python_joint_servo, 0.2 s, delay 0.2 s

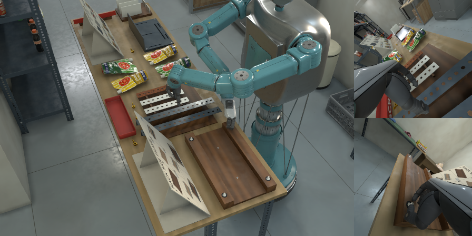R joints 79 -1 -108 95 38 -43 53, 348 176 893, 3 8 -100, 40 91 9, 5, tips 18 33 107, 18 62 108, 6 44 74. L joints 85 5 -88 55 103 -62 -46, 539 -36 966, 0 11 -99, -1 99 11, 38, tips 15 2 124, 20 -53 120, 5 -48 103. Torso joints 355. Base. Camera 997 1253 2178, -24 -67 -70, -93 37 -3
right.servo_j([1.382, -0.019, -1.889, 1.658, 0.664, -0.749, 0.931])
right.gripper.move(0.005)
right.move_thumb(0.018, 0.033, 0.107)
right.move_index(0.018, 0.062, 0.108)
right.move_middle(0.006, 0.044, 0.074)
left.servo_j([1.484, 0.093, -1.542, 0.954, 1.798, -1.075, -0.807])
left.gripper.move(0.038)
left.move_thumb(0.015, 0.002, 0.124)
left.move_index(0.020, -0.053, 0.120)
left.move_middle(0.005, -0.048, 0.103)
torso.move(0.355)
base.move(0.000, 0.000, 0.000)

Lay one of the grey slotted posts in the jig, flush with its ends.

right.servo_j([1.526, 0.126, -1.895, 1.791, 0.846, -0.677, 0.788])
right.move_thumb(0.018, 0.032, 0.106)
right.move_index(0.019, 0.061, 0.108)
left.servo_j([1.432, 0.070, -1.544, 0.907, 1.778, -1.046, -0.844])
left.gripper.move(0.042)
left.move_thumb(0.015, 0.003, 0.124)
left.move_index(0.021, -0.058, 0.124)
left.move_middle(0.005, -0.051, 0.112)
